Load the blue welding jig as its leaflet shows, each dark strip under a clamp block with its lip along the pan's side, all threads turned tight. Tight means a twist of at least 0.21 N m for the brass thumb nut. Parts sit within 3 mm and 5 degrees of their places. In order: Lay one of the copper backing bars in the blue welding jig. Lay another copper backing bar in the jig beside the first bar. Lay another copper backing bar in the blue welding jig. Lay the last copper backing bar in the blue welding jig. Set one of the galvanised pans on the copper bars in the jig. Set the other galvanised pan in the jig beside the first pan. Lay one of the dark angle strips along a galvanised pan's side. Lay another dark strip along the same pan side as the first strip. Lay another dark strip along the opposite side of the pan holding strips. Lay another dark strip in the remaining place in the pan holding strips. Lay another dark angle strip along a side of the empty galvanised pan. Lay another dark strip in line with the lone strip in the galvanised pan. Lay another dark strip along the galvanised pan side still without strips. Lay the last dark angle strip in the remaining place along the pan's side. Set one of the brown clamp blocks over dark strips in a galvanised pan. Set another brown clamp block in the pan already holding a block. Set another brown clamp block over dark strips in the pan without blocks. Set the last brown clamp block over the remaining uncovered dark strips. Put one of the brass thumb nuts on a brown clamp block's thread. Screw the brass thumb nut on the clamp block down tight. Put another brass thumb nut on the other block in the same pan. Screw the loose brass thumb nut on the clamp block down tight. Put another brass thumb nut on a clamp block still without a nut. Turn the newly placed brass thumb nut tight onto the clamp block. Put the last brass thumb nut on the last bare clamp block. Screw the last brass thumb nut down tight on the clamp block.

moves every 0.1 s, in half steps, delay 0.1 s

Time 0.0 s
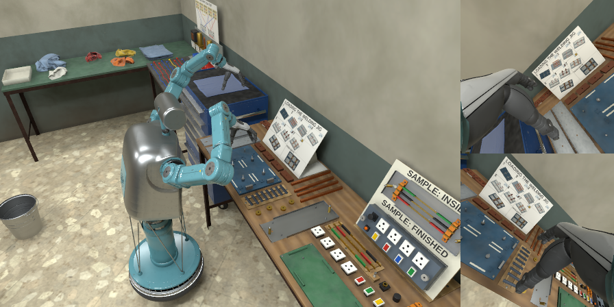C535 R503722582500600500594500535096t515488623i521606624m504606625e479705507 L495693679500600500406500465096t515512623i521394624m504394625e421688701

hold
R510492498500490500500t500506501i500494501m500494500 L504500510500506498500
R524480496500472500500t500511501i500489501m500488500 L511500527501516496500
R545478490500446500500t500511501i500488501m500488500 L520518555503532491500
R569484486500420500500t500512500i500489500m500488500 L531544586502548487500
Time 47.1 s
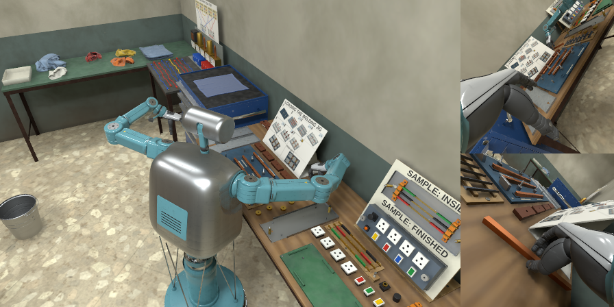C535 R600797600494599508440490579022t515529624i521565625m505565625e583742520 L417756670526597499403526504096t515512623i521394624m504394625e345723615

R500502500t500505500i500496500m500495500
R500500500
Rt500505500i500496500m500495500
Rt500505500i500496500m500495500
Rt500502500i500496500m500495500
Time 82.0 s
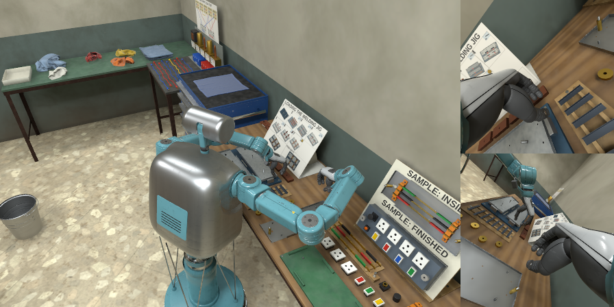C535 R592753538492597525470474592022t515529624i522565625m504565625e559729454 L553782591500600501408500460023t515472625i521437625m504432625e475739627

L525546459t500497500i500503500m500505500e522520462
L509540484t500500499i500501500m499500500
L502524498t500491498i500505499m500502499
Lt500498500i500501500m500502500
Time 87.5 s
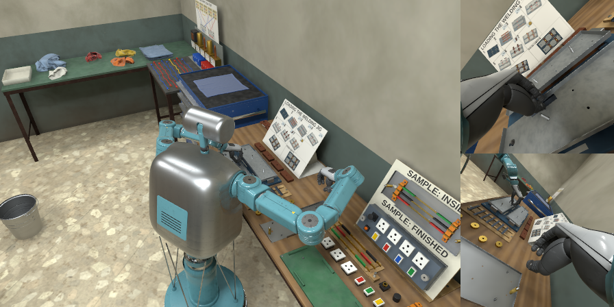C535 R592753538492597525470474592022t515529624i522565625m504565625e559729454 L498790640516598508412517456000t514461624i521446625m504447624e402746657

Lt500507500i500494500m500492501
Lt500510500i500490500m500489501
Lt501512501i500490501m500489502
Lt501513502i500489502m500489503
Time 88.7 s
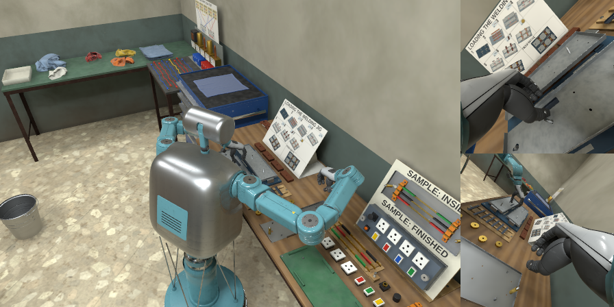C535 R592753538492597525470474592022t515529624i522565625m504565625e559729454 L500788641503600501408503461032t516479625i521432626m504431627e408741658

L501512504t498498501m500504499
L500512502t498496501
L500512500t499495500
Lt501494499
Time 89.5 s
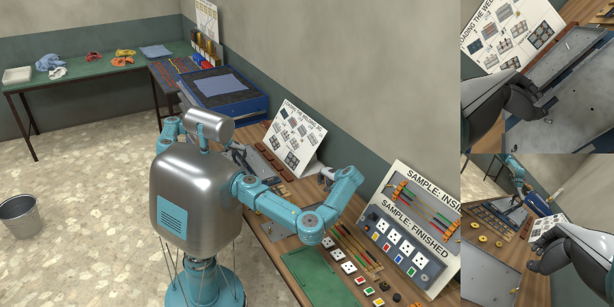C535 R592753538492597525470474592022t515529624i522565625m504565625e559729454 L500790641500600500408500461018t514471625i521437625m504437626e409742658

Lt501494500i500505500m500505500
L502502502t501495499i499503499m500502499
L505504503t501493498i499504499m500503499
L507504503t501492497i499506498m500504498
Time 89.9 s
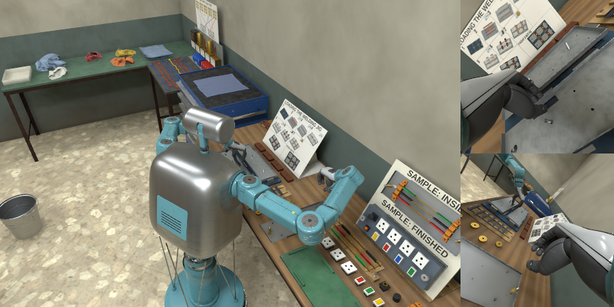C535 R592753538492597525470474592022t515529624i522565625m504565625e559729454 L500790641500600500408500461010t515465624i521440625m504439625e409742658

L506502501t500493498i500506499m500504499
L506500501
L502498502t500499500i500501500m500500501
L500494502t500499500
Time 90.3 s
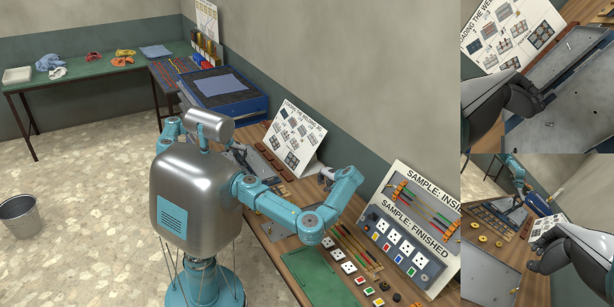C535 R592753538492597525470474592022t515529624i522565625m504565625e559729454 L501790642499600500408499461001t515460623i521444624m504443624e410742658

L500484500t500499500i500501500m500501500e498484502
L498470498t500498499i500502499
L498472498t500505502i500498501m500499501
L498486500
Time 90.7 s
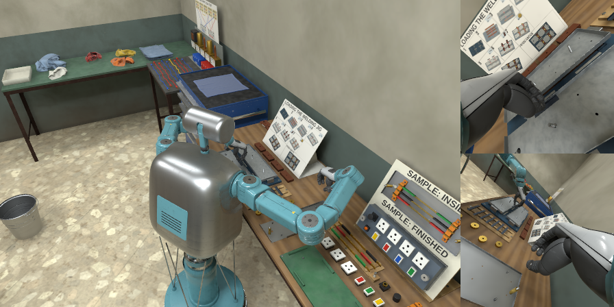C535 R592753538492597525470474592022t515529624i522565625m504565625e559729454 L501786642500600500408500461000t516459622i521445624m504444624e410739659

L500496500
hold
hold
L510488488t500502500i500498500m500498500
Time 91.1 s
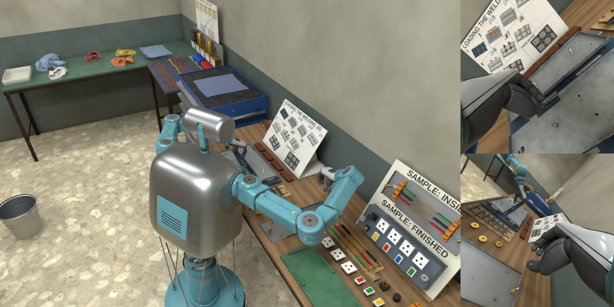C535 R592753538492597525470474592022t515529624i522565625m504565625e559729454 L501785642500600500408500461006t515464624i521443625m504442626e410738659

L524476474
L546474448
L564480422
L576484408e617490482
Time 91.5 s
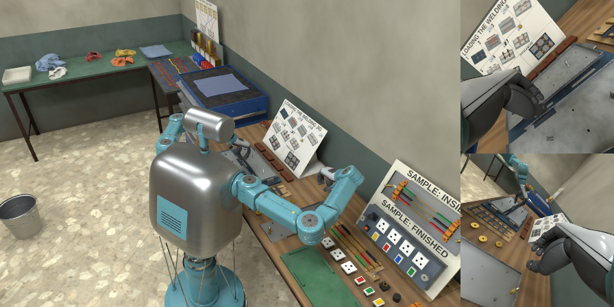C535 R592753538492597525470474592022t515529624i522565625m504565625e559729454 L510781631500600500408500461010t515466624i521441625m504440626e424737658

L579486403e619488472
L579490403e619492459
L579494401e617496448
L580502401e611498438
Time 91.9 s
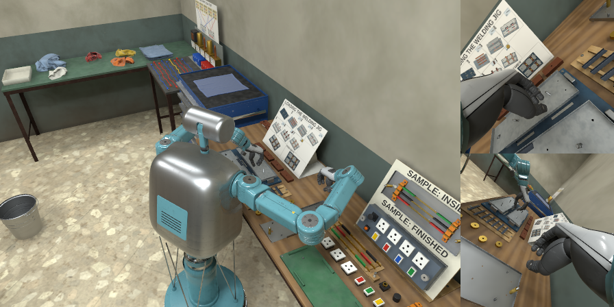C535 R592753538492597525470474592022t515529624i522565625m504565625e559729454 L527778611499600500408499460010t515466624i521441625m504440626e449735650

L580506401e604500430
L579514403e594506421
L577520406e583510417
L567532418e566516422
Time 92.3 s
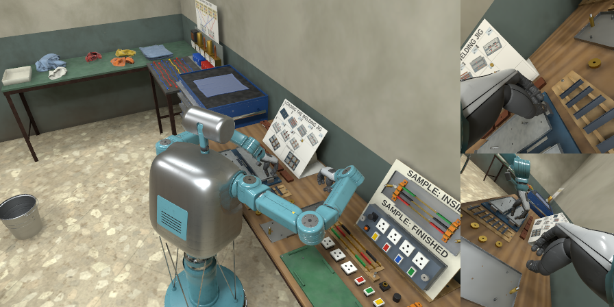C535 R592753538493597525470474592022t515529624i522565625m504565625e559729454 L543781591499600500408499460010t515466624i521441625m504440626e470736634

L554542434e548522435
L532544462e524524461
L512540486e507522485
L502524500
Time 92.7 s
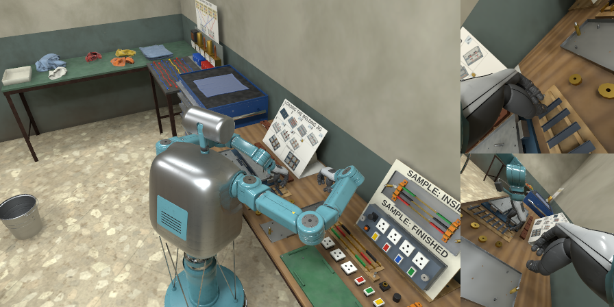C535 R592753538492597525470474592022t515529624i522565625m504565625e559729454 L551789581499600500408499460010t515466624i521441625m504440626e477740624

hold
L500502502
hold
hold
hold
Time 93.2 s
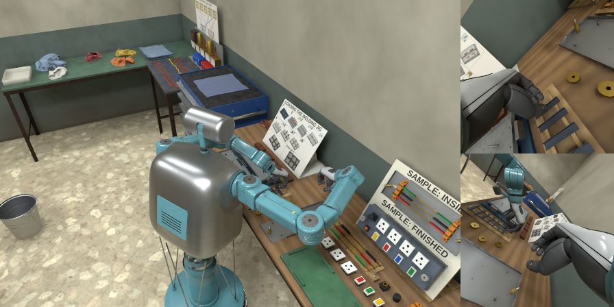C535 R592753538492597525470474592022t515529624i522565625m504565625e559729454 L551791581500600500408500461010t515466624i521441625m504440626e476741624

L498508500
L498516500
L500518500
L502514500e498520498
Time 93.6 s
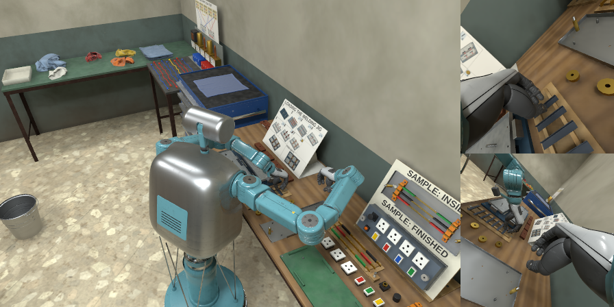C535 R592753538492597525470474592022t515529624i522565625m504565625e559729454 L551793581500600500408500461010t515466624i521441625m504440626e476742624

L500508500
hold
L500504500
Lt500501500
hold
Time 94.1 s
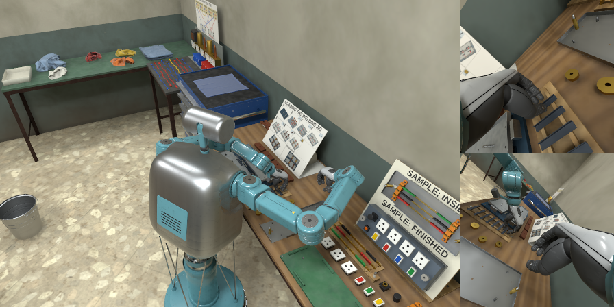C535 R592753538492597525470474592022t515529624i522565625m504565625e559729454 L551794581500600500408500461010t515465624i521441625m504440626e476744624

Lt500496500i500505500m500506499
hold
Li500505500m500505500
Lt500496500i500505500m500504500
Lt501500500m500502500
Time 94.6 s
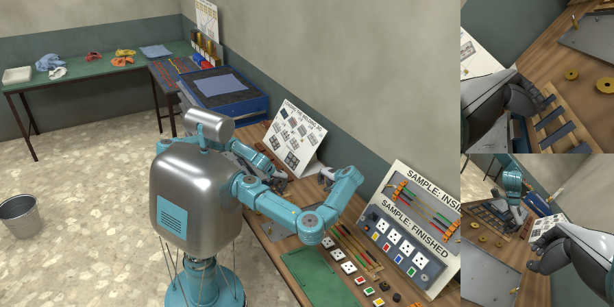C535 R592753538492597525470474592022t515529624i522565625m504565625e559729454 L551794581500600500408500461001t515462624i521446626m504446626e476744624

Lt501496499i500503499m500501499
Lt501491497i500505497m500502498
Lt501487495i500507496m500503498
hold
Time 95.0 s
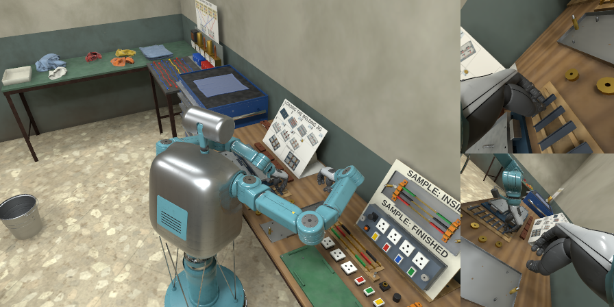C535 R592753538492597525470474592022t515529624i522565625m504565625e559729454 L551794581500600500408500461000t515461624i521448625m504447624e476744624

Li499507498m500504499
Li499507498
hold
L498492500
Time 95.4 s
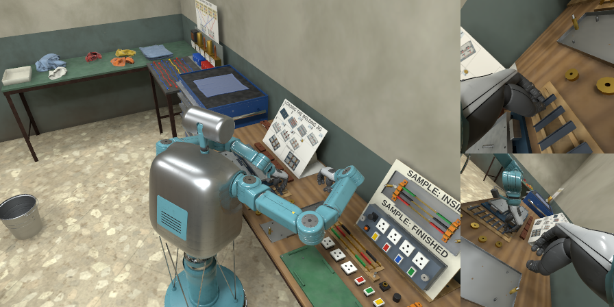C535 R592753538492597525470474592022t515529624i522565625m504565625e559729454 L551794581500600500408500461000t515461624i521448625m504447625e476744624

L498470502
L484450511502500498500
L458440527501500496500
L431448546503500491500
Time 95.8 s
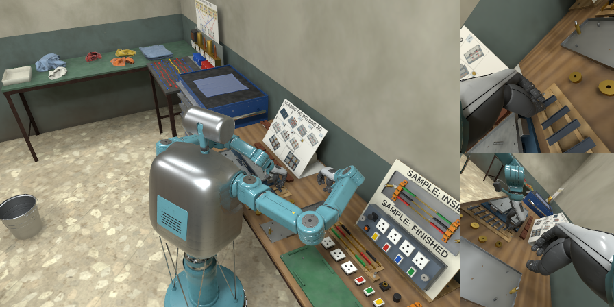C535 R592753538492597525470474592022t515529624i522565625m504565625e559729454 L547785584501600501408502461000t514461624i521449625m504447625e474740628

L411466560504500489500e431484581
L400486568506500489500e415492584
L396500568507500491500e404502579
L398512566505500491500e396510570
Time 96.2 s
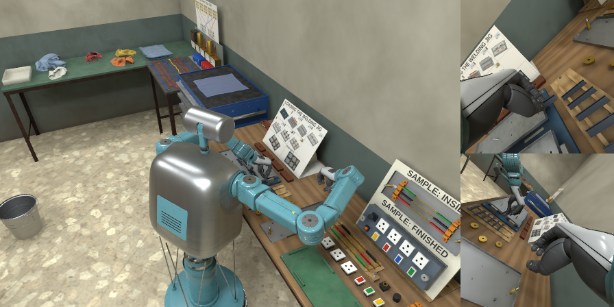C535 R592753538492597525470474592022t515529624i522565625m504565625e559729454 L528781597510599504409511461000t514461624i521449625m504447625e457739645

L401520564505500491500e392514559
L423526550503500493500e408518542
L456534528502498498500e445520522
L484528511
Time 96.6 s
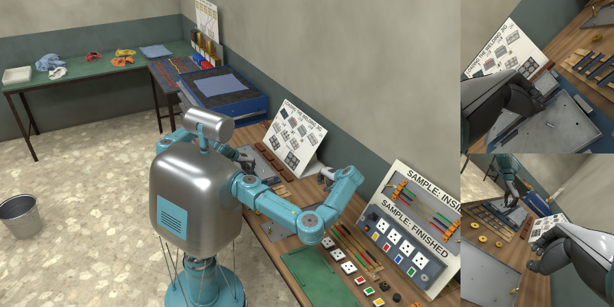C535 R592753538492597525470474592022t515529624i522565625m504565625e559729454 L512786607516599506409517461000t514461624i521449625m504447625e438743654

L496514503
hold
L500502500
hold
Lt503487496i499505498
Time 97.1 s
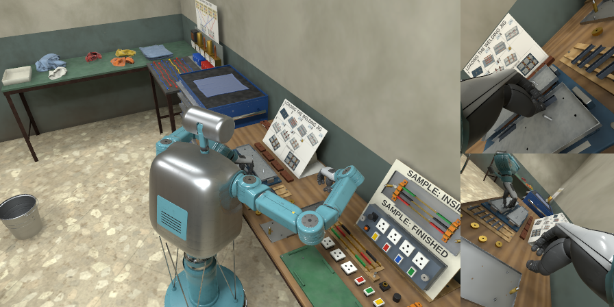C535 R592753538492597525470474592022t515529624i522565625m504565625e559729454 L511788608515599507410517461000t514461624i521449625m504447625e438744654

L502506502500494500500
L503512504500488498500
L502514502
L502512502500496500500
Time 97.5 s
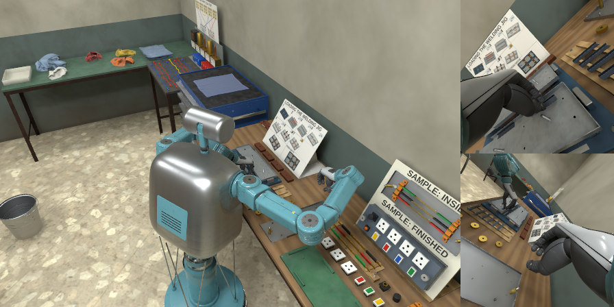C535 R592753538492597525470474592022t515529624i522565625m504565625e559729454 L512790608516598507412517456000t515461624i520449625m504448625e439746653

hold
L500506500
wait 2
Lt502490496i500504498m501502499
Lt501497499i500501500m500501500
L500504500t500501500i500499500m500499500
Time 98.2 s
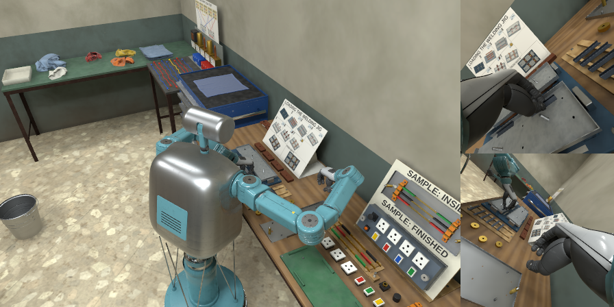C535 R592753538492597525470474592022t515529624i522565625m504565625e559729454 L512790608516598508412517456000t515461624i520448625m504448625e439746653

Lt500502500i500499500
Lt500502500i500498500m500497500
Lt500503500i500498500m500496500
Lt500507501i500494500m500492501
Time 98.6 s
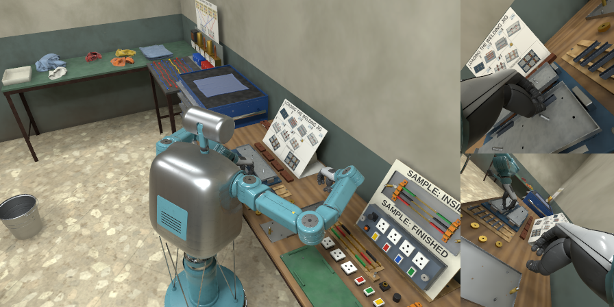C535 R592753538492597525470474592022t515529624i522565625m504565625e559729454 L512790608516598508412517456000t515462624i521446625m504447624e439746653

Lt500510501i500491500m500489501
Lt500512501i500490500m500488502
Lt500513501i501489501m500487503
Lt500515502i501488502m500488504
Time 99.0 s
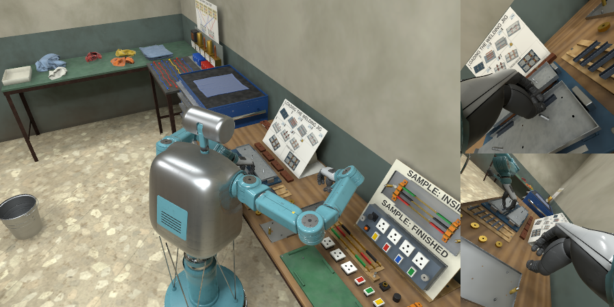C535 R592753538492597525470474592022t515529624i522565625m504565625e559729454 L512790608515599508412517456004t516462623i520443623m504442622e439746653

Lt500517502i501488503m500487504
Lt499519503i501487504m500486505
L500500500498508502500t498520503i501486504m500485505
L502494500497514507500t498521503i501486504
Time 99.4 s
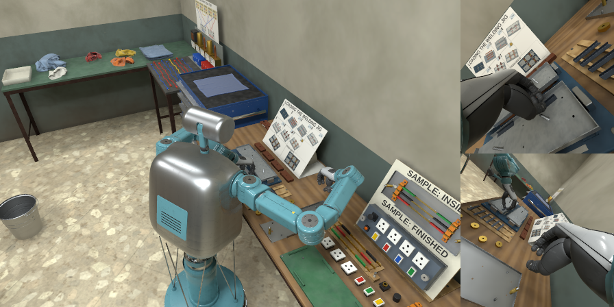C535 R592753538492597525470474592022t515529624i522565625m504565625e559729454 L512789608515599507412517456011t517466623i521440624m504439624e439745653

L505496505496512513500t496516502i501488503m499490504
L510494509494506515500t495513501i500496501m499496502
L509494507493502517500t493509501i500506499m500507499
L507500507493500515500t493504500i499509498m500509497
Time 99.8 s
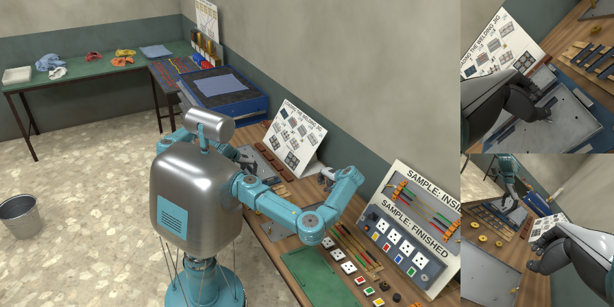C535 R592753538492597525470474592022t515529624i522565625m504565625e559729454 L513788608506600503408507461035t518479625i522429627m504428628e440741654

L505508505496500511500t494501500m500508498
L501514504t496498500
L500514502t498496500i500501500
L500512502t500495500
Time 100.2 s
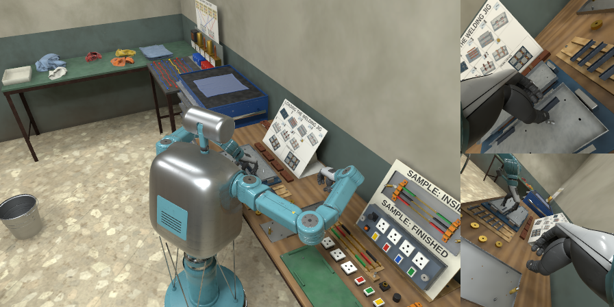C535 R592753538492597525470474592022t515529624i522565625m504565625e559729454 L514789609500600500408500461027t511479625i521437625m504437626e441742653

Lt502493499
Lt504492499
L500504500t504491499
Lt504492499
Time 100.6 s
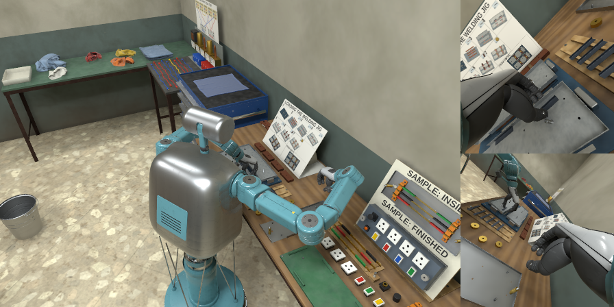C535 R592753538492597525470474592022t515529624i522565625m504565625e559729454 L514790609500600500408500461021t513473625i521437625m504437626e441742653

hold
L502504500t501494500i500505500m500505500
L504502501t501500500i500501500m500501500
L504502501t500496499i500503499m500503499
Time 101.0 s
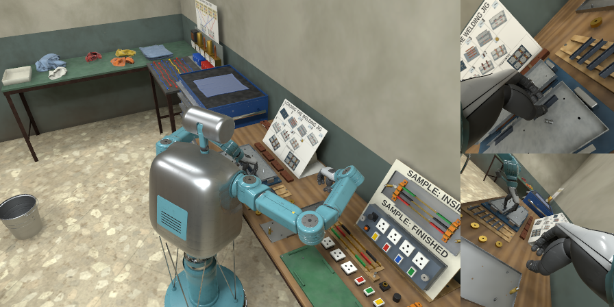C535 R592753538492597525470474592022t515529624i522565625m504565625e559729454 L514790609500600500408500461013t515467624i521439626m504439626e441742653

L507504503t501491497i500505498m501503498
L507504503t501487496i500508497m501505498e502494500
L507502503t501491497i500506498
L504498501t500496499i500503499m500501500
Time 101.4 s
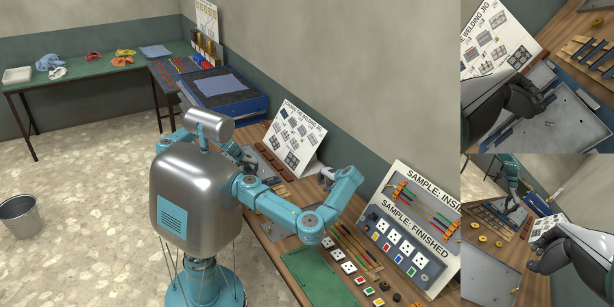C535 R592753538492597525470474592022t515529624i522565625m504565625e559728454 L515790610500600500408500461001t516460622i521444624m505444624e441741653

L500494500t500499500i500501500m500499500
L500484500t500498500
L498470498t500497499i500502500m500501500
L498472498t500496499i500503499
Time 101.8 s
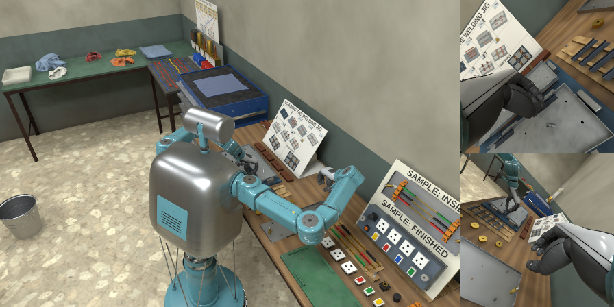C535 R592753538492597525470474592022t515529624i522565625m504565625e559728454 L515788610500600500408500461000t516458622i521445624m505444624e441740653

L498486500t501495499i499504499m500502500
Lt500507503i500496502m500497502
hold
hold
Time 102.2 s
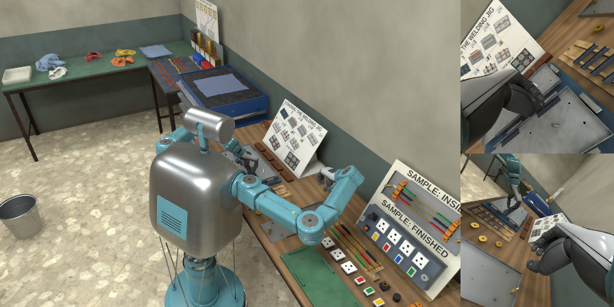C535 R592753538492597525470474592022t515529624i522565625m504565625e559728454 L515785610500600500408500461001t516460623i521444625m505444625e441739653

L500476500t500504500i500497500m500498500
L500452502i500498500
L500426514500492500500
L500418535500482500500e493446505
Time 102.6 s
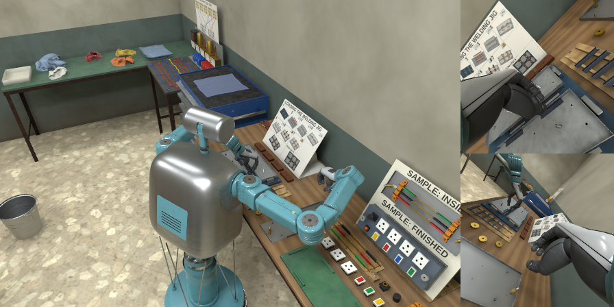C535 R592753538492597525470474592022t515529624i522565625m504565625e559728454 L515779610500600500408500460009t515465624i521441625m505441625e441734654

L498442569500464500500
L496476594500450500500
L496498584500454500500
L498506557500468500500
